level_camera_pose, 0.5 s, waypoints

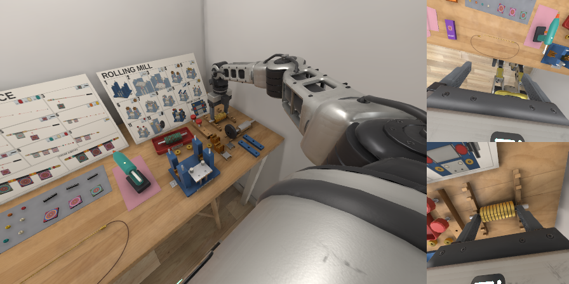R 30 421 605, 0 100 0, 77 0 64, 80. L -353 112 18, 0 100 0, 76 0 64, 110. Base. Head -40 46. Camera 464, 0 72 69, 100 0 0
R507605401500600500577500564080 L412528254500600500576500564110 B500500500 E500500

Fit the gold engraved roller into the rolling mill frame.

R507603401500600500577500564061 L412528255
